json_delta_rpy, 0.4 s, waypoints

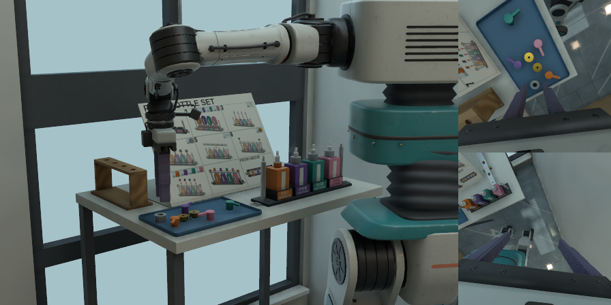R 315 -198 421, 0 0 -100, 0 -100 0, 128. L 212 556 72, -1 -1 -100, -98 -18 1, 40. Base. Camera -1168 563 465, 97 -12 -21, -12 -99 0

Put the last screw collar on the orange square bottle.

{"right": {"position": {"x": -0.1, "y": 0.0, "z": -0.1}}, "left": {"position": {"x": -1.0, "y": 6.8, "z": -51.4}, "rotation": {"roll": 0.3, "pitch": 0.0, "yaw": 2.0}}}
